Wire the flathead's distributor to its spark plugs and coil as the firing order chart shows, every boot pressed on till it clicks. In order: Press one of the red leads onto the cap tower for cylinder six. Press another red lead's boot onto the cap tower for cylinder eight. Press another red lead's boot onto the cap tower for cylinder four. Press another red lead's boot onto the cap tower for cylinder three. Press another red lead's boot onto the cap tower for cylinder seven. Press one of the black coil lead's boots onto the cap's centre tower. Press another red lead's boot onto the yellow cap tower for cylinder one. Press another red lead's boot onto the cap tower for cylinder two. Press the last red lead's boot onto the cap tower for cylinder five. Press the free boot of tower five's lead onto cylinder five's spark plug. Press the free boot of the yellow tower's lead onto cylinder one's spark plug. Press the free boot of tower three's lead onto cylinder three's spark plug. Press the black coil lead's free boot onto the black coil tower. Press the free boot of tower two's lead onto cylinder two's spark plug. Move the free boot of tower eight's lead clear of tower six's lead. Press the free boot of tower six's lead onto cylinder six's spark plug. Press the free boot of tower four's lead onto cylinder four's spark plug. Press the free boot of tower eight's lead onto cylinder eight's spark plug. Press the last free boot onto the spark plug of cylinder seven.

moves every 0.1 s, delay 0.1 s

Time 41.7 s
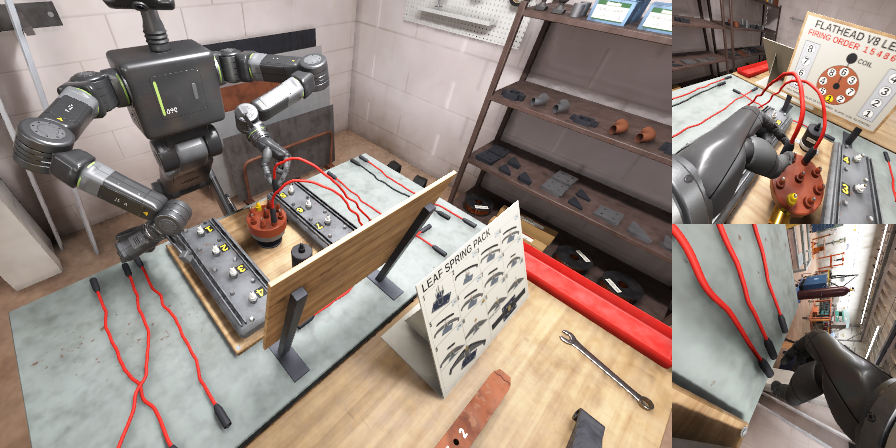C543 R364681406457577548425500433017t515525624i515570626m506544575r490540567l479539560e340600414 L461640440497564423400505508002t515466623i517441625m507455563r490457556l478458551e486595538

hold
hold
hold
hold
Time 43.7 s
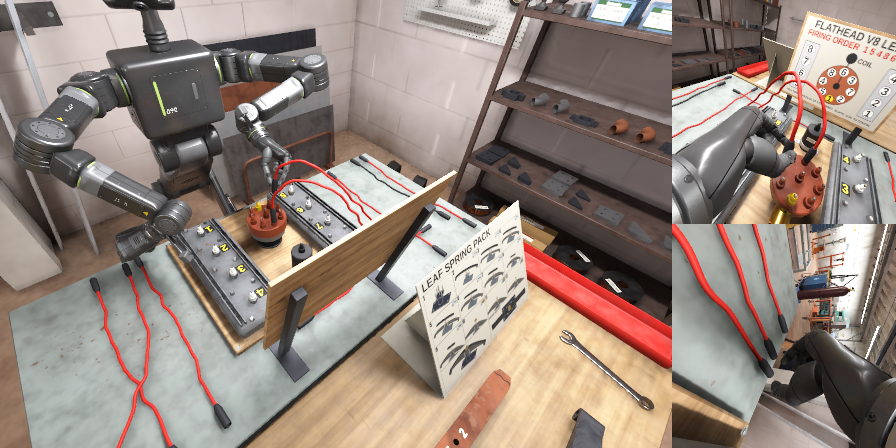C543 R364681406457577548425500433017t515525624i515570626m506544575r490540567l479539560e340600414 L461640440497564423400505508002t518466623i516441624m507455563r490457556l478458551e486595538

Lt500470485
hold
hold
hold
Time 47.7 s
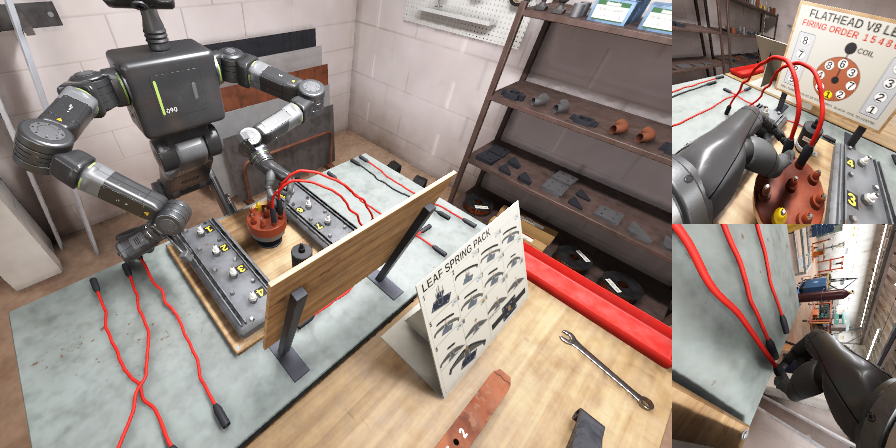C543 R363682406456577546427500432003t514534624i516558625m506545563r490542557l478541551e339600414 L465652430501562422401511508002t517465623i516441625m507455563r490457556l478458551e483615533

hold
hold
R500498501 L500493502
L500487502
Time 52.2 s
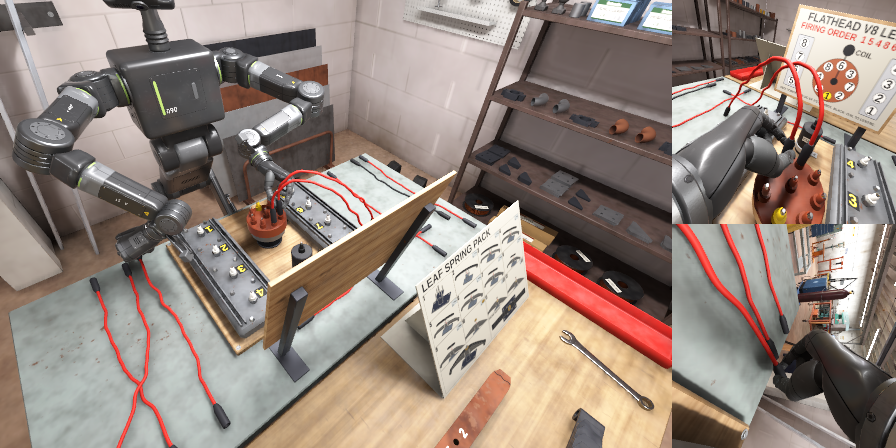C543 R363682406456577546427500432003t516534624i516559625m506546563r490543556l478542551e339601414 L464652430502561421401513507002t518465623i516441625m507455563r490457556l478458551e482617533

L498514501e497516502
L498514501e497513501
Rt505534483i507466481 L498510501
hold
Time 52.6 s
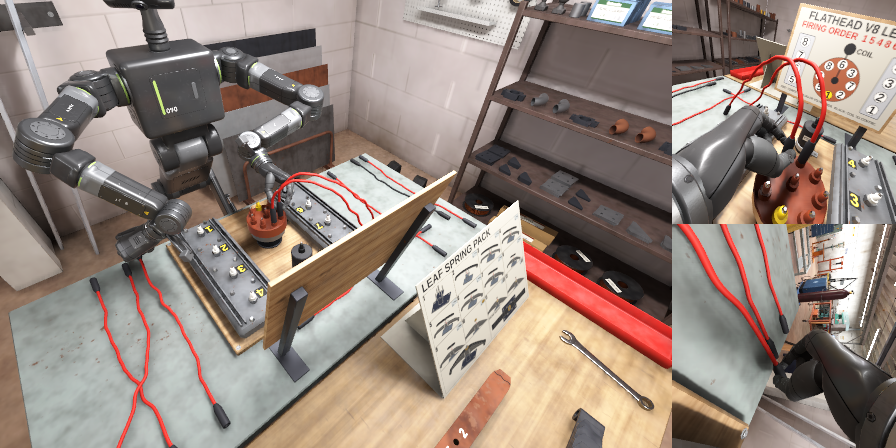C543 R363682406456577546427500432003t516534624i516559625m506546563r490543556l478542551e339601414 L464654430503561421401514507001t519464623i516440625m507455563r490457556l478458551e482620534

L498509501
L499504501
L499499501
L499497501
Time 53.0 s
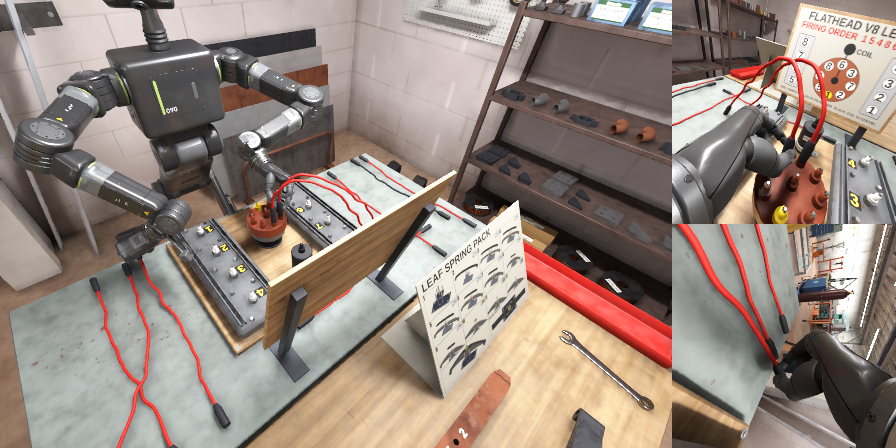C543 R363682406456577546427500432003t516534624i516558625m506546563r490543556l478542551e339601414 L465654430502561421401513507001t519465623i516441625m507455563r490457556l478458551e482620534

L499496501
hold
hold
R500491503501500497500 L499498501t501484494i503517493
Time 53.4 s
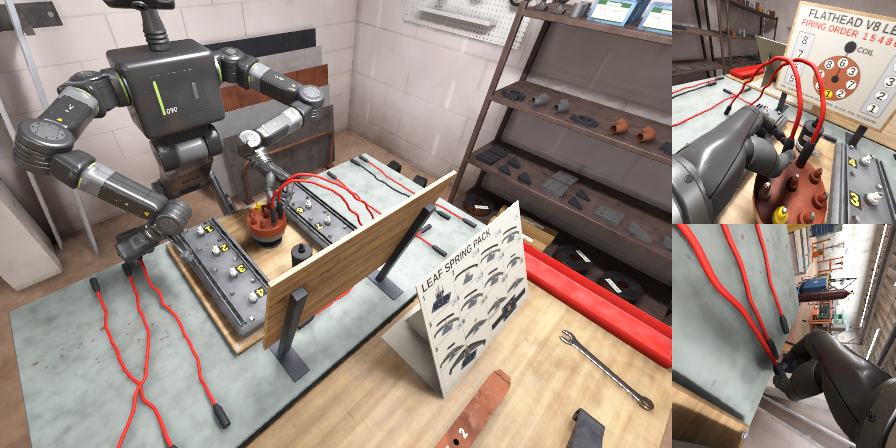C543 R363682406456577546427500432003t516534624i516558625m506546563r490543556l478542551e339600414 L465653430502562422401513508002t518465623i516441625m507455563r490457556l478458551e482620534

R501482505503501493500 L499499501t501500500i500501500
R503469507505502488500 L499500501t500501500i500499500
R504461509508503484500e468476499 Lt500501500i500499500e500501500
R505455510509503482500 Lt500502500i500499500
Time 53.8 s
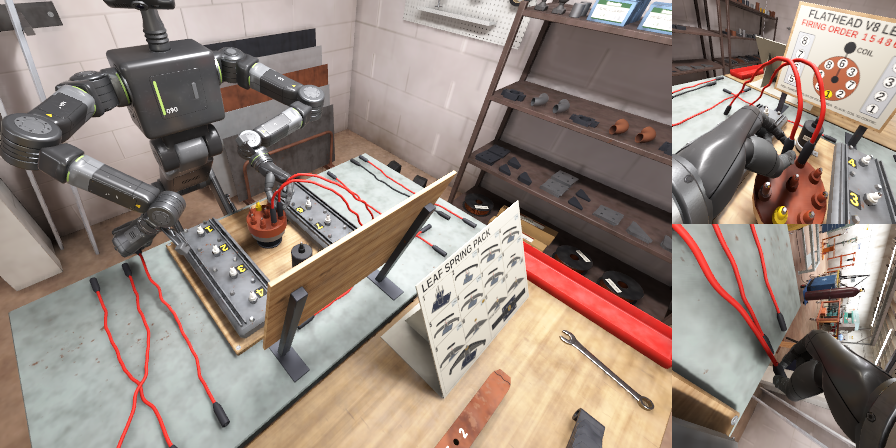C543 R365673408467579551427512433003t516534624i516558625m506546563r490543556l478542551e329593413 L464653430502562422401513508005t518467623i515438625m507455563r490457556l478458551e482620534

R505454511509503482500 L500498503t500502500i500498500
R505454511509503482500 L500492511t500504500i500497500
R505455511509503482500 L502485520501500500500t500503500i500497499
R506454511509503482500 L510481525506503498500t499506501i500496500m500500502r500501502l501502502e513480522
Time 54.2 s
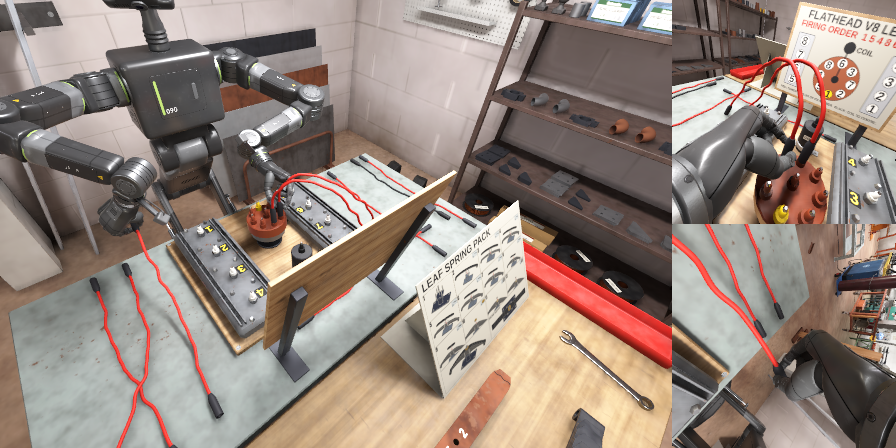C543 R368655412490578562431539440003t516534624i516558625m506546563r490543556l478542551e314587414 L464652432502562422401513508009t518469623i515435625m507455563r490457556l478458551e483619537

R506454512509503482500 L520482526511505497500t498505501m500500506r500502506l500501503e514473526
R506455512508503482500 L527487523515507496500m499500507r500501504l501502506e513473528
R506456511508503482500e476493508 L530492519517508495500i500499500m499500506r500501503l500501504e509477525
R506456510509503482500 L531493516517508495500t499501500r500500502e507477522
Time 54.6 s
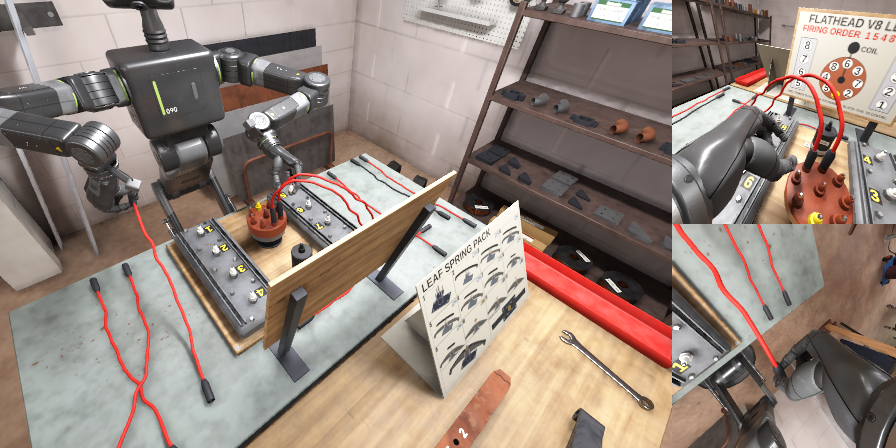C543 R371636417512569571442563449003t516534624i516559625m506546563r490543556l478542551e303584417 L473646442499574433403515518016t516475624i515432625m506456569r490459561l479460555e489608548

R506456510509503482500 L531493515517508495500m500500502l500500502e505477519
R505456511509502482500 L530494515518508495500m500500502r500500502
R507456512508502481500 L530493516518508495500m500500502r500500502
R512460513505502481500 L530493516518508495500m500500502r500500502l500500502
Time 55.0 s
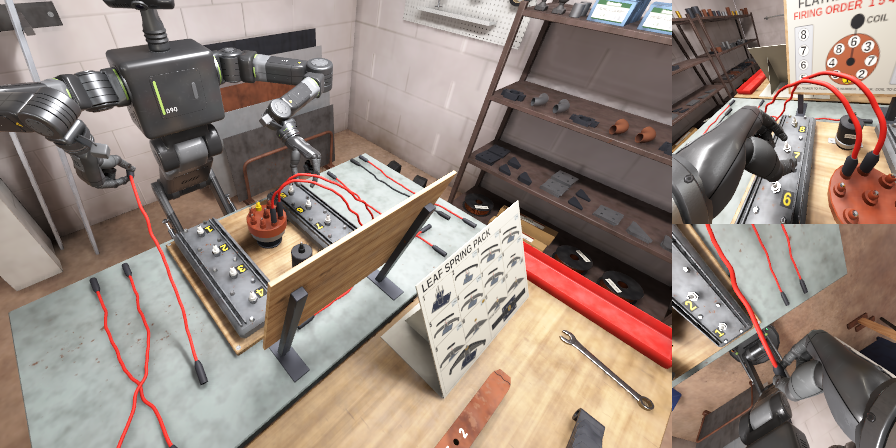C543 R374617422531554578459582460003t516534624i516559625m506546563r490543556l478542551e295583420 L485644449499589454407516533016t516475624i515431625m506456572r490459563l478460558e490600554

R517465514502502481500 L531494516518508495500r500500502
R525477515496501482500 L530494515517508495500
R531489515490501483500t503534483 L531494515517508494500m500500501r500500501l501500500e500485504
R535501514486500486500e504495500 L530494515517508494500
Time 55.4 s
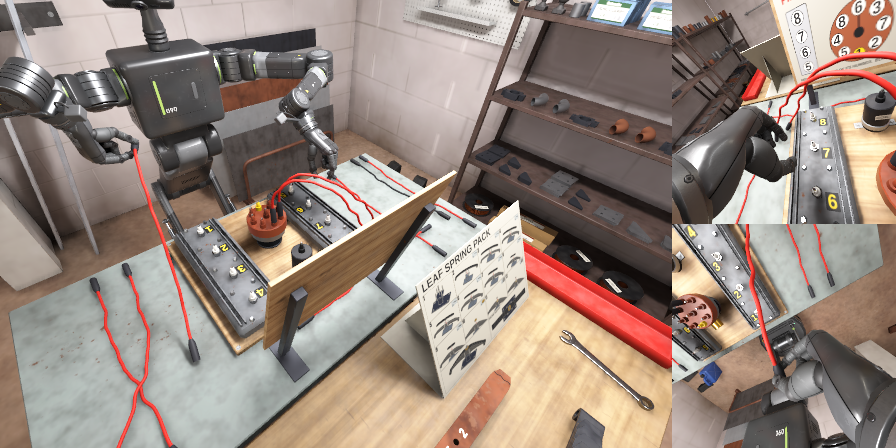C543 R383605427546544577481589459003t517534624i516559625m506546563r490543556l478542551e293583421 L498643456501597478412512547016t516475624i515431625m506456573r490459565l478461560e490594557

R535509513483500489500 L529495515518508495500
R536514512481501491500 L529495515518508495500
R536517511481501492500 L528495515517508495500
R535518511481501492500 L522495512513507496500
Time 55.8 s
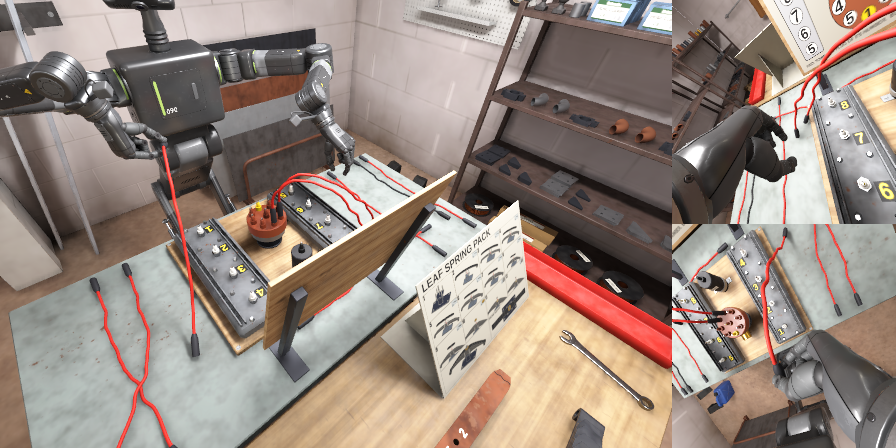C543 R399609431553554565495579439003t517534624i516559625m506546563r490543556l478542551e298580420 L511641463507600503419504559016t516475624i515431625m506456574r490459565l479460559e490590556

R535518511480501492500 L515497508509505497500
R534518511480501492500 L507498505
R535518511480501492500
R535519511480501492500e534490496
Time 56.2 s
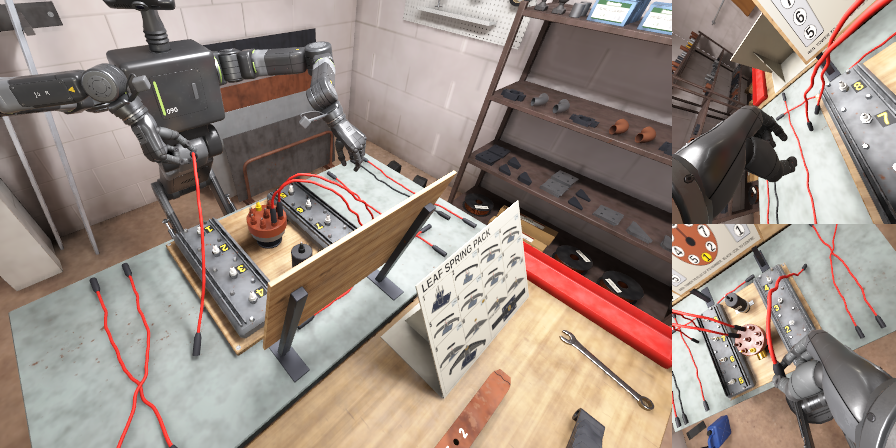C543 R414617435560563549502560420003t517534624i516559625m506546563r490543556l478542551e308578418 L516640466511599513423500564016t516475624i515431625m506456574r490459565l479460559e489590555

R535518512480500492500e538490497
R534518511481500492500
R535519511481501492500t501534484i507465480
R535519510480501492500 L499499500
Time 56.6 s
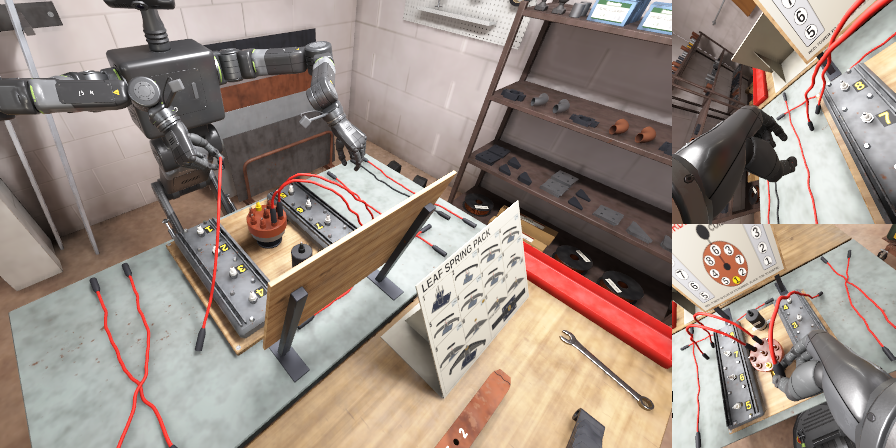C543 R429625439567567532508536407003t517534624i516559625m506546563r490543556l478542551e325575417 L517640466511599513423500563016t516475624i515431625m506456574r490459565l479460559e489589555

R535519510480501492500
R533520506480501491500e548530499
R531521503481501491500e542545498
R525520500485501493500e531544499 Le500500499
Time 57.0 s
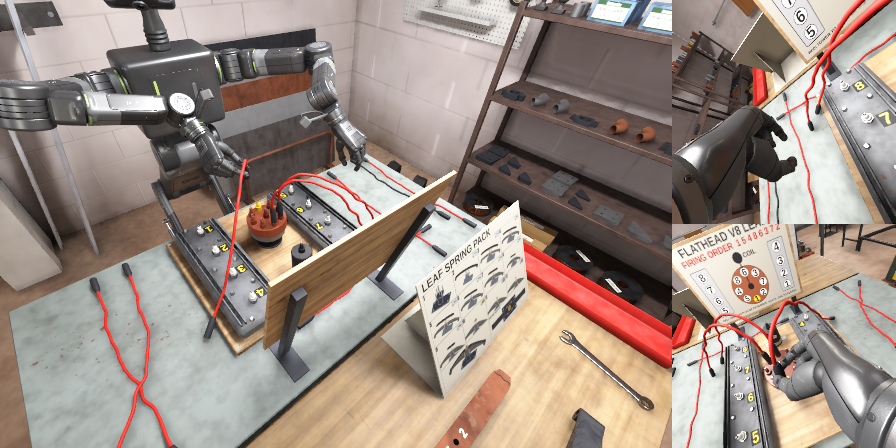C543 R443634441575565513510509401003t516534624i516558625m506546563r490543556l478542551e345586417 L517640466511599513423500563016t516475624i515431625m506456574r490459565l479460559e489589555

R518517499490500496500e522536502
R509510499495500497500e510525501
R503505500e505517501
R500501500499500499500e500508499
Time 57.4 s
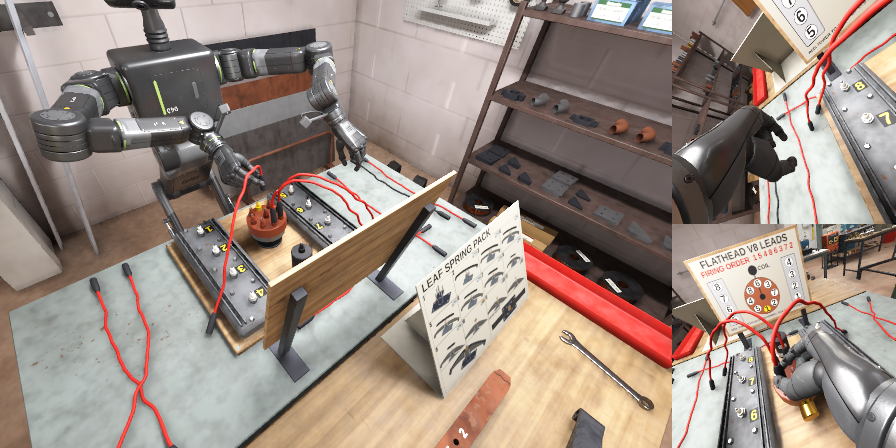C543 R451639441579562505510496401003t515534624i516558625m506546563r490543556l478542551e350597417 L517640466511599513423500563016t516475624i515431625m506456574r490459565l479460559e489589555

hold
hold
Rt506534483
R498499500
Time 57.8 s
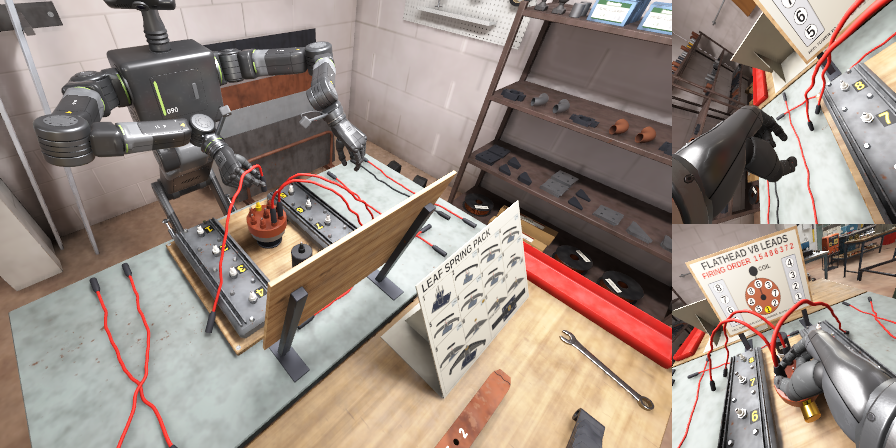C543 R451640441579561505510496401003t514534624i516558625m506546563r490543556l478542551e350598417 L517640466511599513423500563016t516475624i515431625m506456574r490459565l479460559e489590555

hold
hold
hold
hold
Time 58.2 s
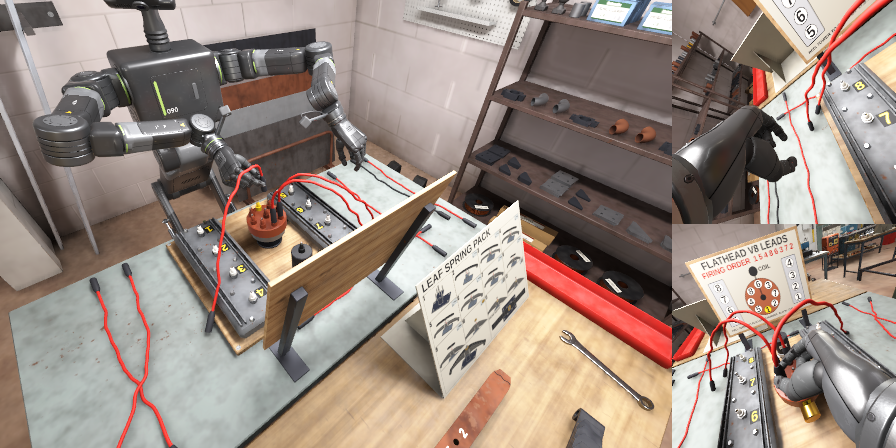C543 R451640441579561505510496401003t514534624i516558625m506546563r490543556l478542551e350598417 L517640466511599513423500563016t516475624i515431625m506456574r490459565l479460559e489590555

hold
R498499500 L498499500
hold
hold
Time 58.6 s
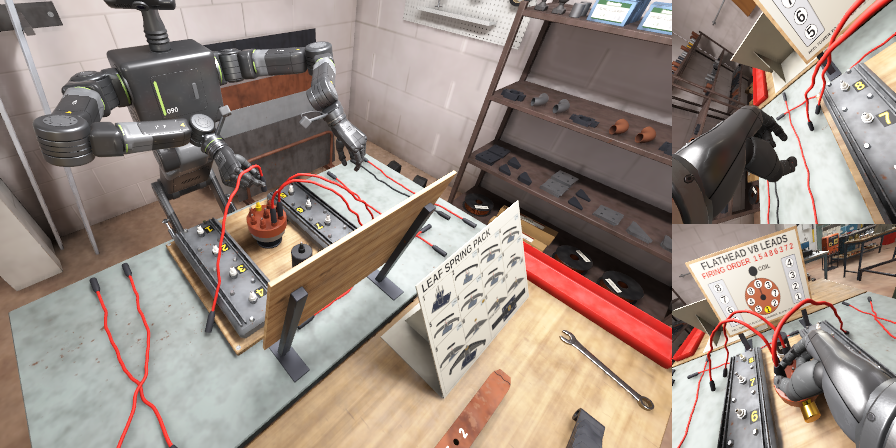C543 R451640441579561505510496401003t514534624i516558625m506546563r490543556l478542551e350598417 L517640466511599513423500563016t516475624i515431625m506456574r490459565l479460559e489590555

hold
hold
hold
hold
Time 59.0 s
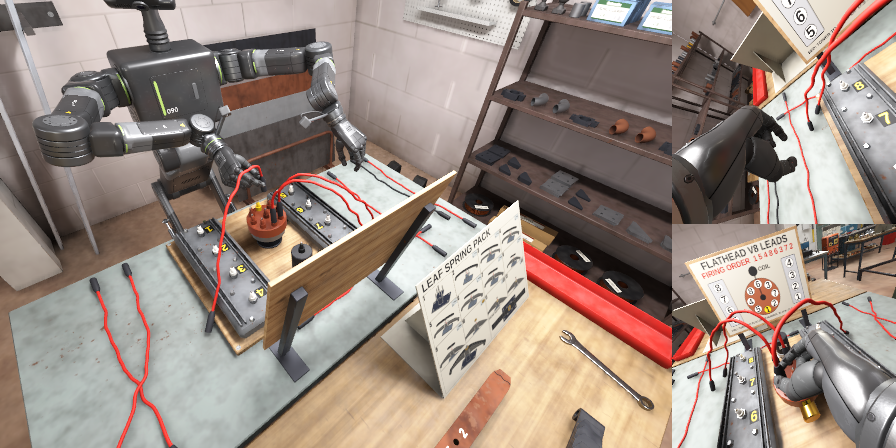C543 R451640441579561505510496401003t514534624i516558625m506546563r490543556l478542551e350598417 L516640466511599513423500563016t516475624i515431625m506456574r490459565l479460559e489590555

hold
hold
hold
hold
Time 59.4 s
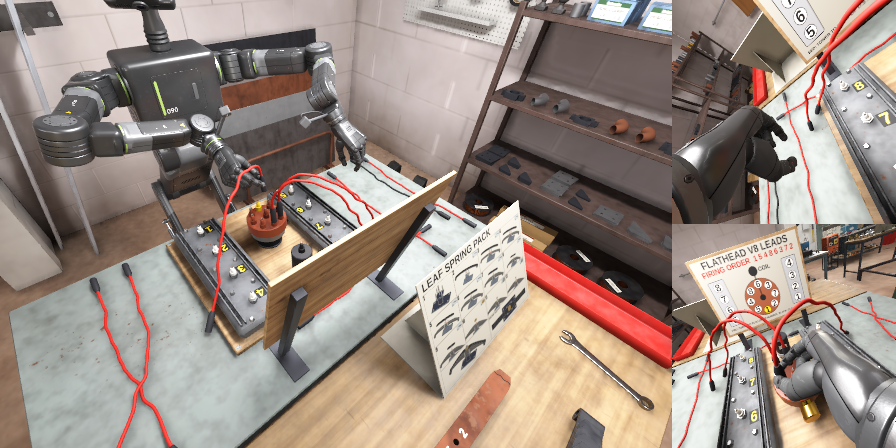C543 R451640441579561505510496401003t515534624i516558625m506546563r490543556l478542551e350598417 L516640466511599513423500563016t516475624i515431625m506456574r490459565l479460559e489590555

Rt507534483
hold
R500499499
R507502495e503511501
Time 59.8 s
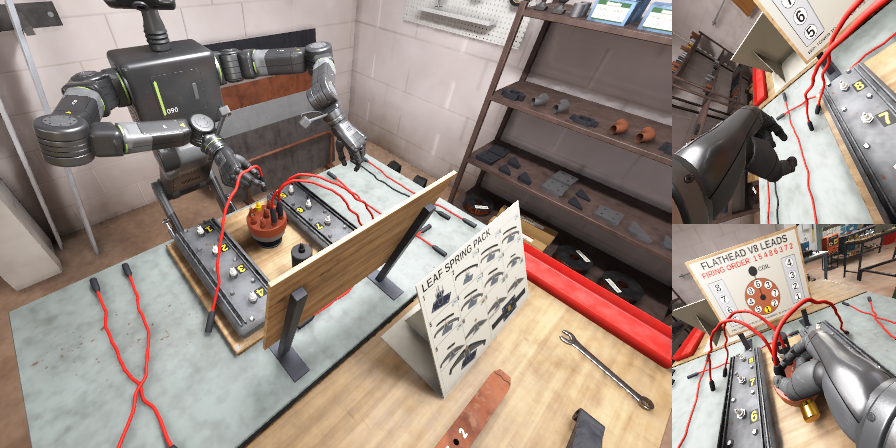C543 R451640441579561505510496401003t516534624i516558625m506546563r490543556l478542551e350598417 L517640466511599513423500563016t516475624i515431625m506456574r490459565l479460559e489590555

R515505492e506521502
R520508490499500501500e510524504
R520508490e511522505 L499499500501500500500
R514508493e508515504
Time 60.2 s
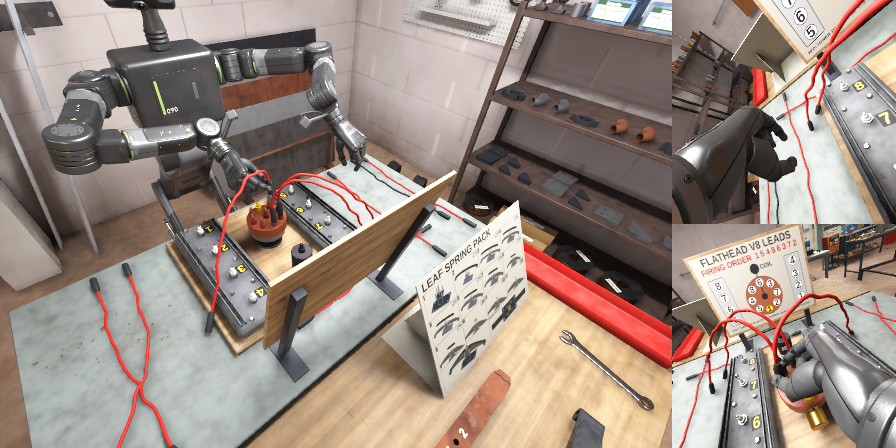C543 R458643437578562504510495401003t518534624i516558625m506546563r490543556l478542551e353606418 L517640466511599513423500563016t516475624i515431625m506456574r490459565l479460559e489589555

R506508496t502534483 L498498500
R500507499
R498508501e499514501
R499508502e500516502
